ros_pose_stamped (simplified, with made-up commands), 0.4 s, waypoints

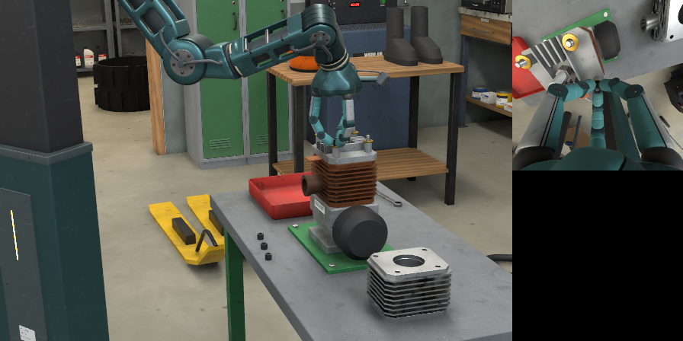R 297 -431 257, -1 -1 -100, -100 -2 1, 9, tips 0 -13 152, 10 6 152, -12 7 152. Base. Camera -1030 -1163 664, 78 55 -30, 57 -82 -3
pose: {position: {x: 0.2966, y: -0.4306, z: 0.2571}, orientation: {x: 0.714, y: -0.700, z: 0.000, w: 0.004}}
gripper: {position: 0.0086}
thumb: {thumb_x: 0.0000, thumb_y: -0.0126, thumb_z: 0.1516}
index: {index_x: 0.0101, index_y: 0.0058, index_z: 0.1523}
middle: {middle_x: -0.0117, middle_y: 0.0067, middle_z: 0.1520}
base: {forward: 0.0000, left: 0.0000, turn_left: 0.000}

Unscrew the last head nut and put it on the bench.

pose: {position: {x: 0.2962, y: -0.4300, z: 0.2573}, orientation: {x: 0.669, y: -0.743, z: -0.002, w: 0.000}}
gripper: {position: 0.0137}
thumb: {thumb_x: 0.0000, thumb_y: -0.0155, thumb_z: 0.1517}
index: {index_x: 0.0126, index_y: 0.0074, index_z: 0.1528}
middle: {middle_x: -0.0142, middle_y: 0.0083, middle_z: 0.1522}
base: {forward: -0.0002, left: 0.0000, turn_left: 0.001}
